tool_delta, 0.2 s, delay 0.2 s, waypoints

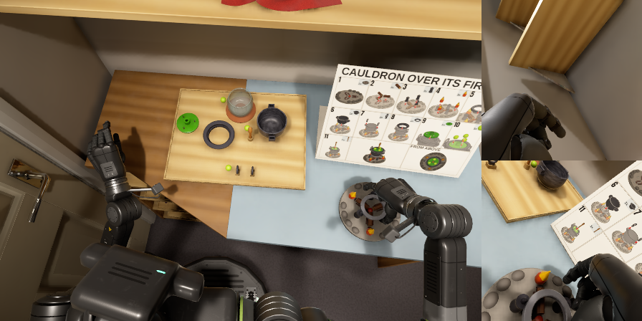R 330 856 213, 0 100 -3, -38 2 93, 58, tips 15 -3 124, 15 96 125, 6 44 74, -10 40 66, -21 39 59. L -387 773 405, -25 24 94, 9 97 -23, 22, tips 15 -21 124, 15 -72 125, 7 -43 74, -10 -40 66, -22 -39 60. Base. Camera 927, -4 93 37, 100 4 0

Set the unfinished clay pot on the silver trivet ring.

R532571471499500500513t500491499i500509498m500500500r500500500l499500499 L500500500499500500501t500499500i500500500m500500500r500500499l501500499 B500500500
